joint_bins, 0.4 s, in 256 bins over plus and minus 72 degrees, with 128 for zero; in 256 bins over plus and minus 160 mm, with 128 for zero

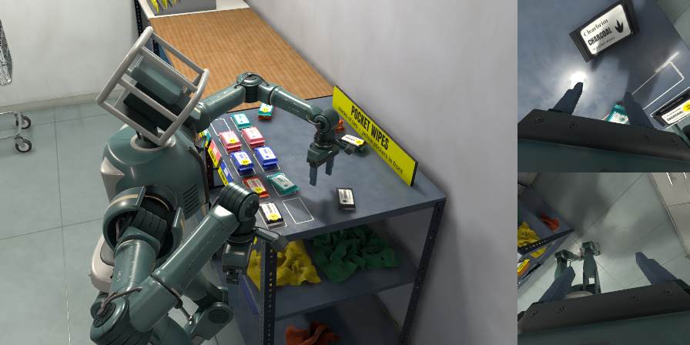R joints 144 81 -107 126 -60 114 -124, 278 -333 249, -1 0 -100, -9 -100 0, 110. L joints 95 56 -98 94 -87 86 -2, 487 302 63, -1 -1 -100, -64 -77 1, 73. Torso joints 350. Base. Camera 355 -1083 1065, -4 81 -58, 100 6 1

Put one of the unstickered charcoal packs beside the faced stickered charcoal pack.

128 128 128 128 128 128 128 255 123 105 131 96 129 128 55 169 129 128 128 128
